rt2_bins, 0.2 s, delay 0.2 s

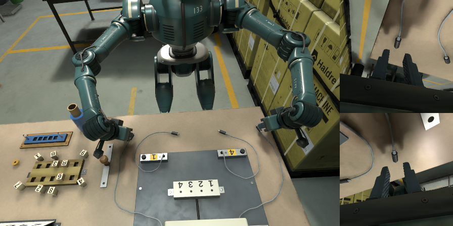R 506 -259 856, -48 15 -87, -30 -95 0, 27. L 506 283 859, -49 -12 -86, 22 -97 1, 27. Base. Camera 956 -38 1493, -65 -5 -76, 2 100 -9

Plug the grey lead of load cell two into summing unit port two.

0 121 132 119 128 128 116 194 120 126 118 128 128 133 193 128 128 128
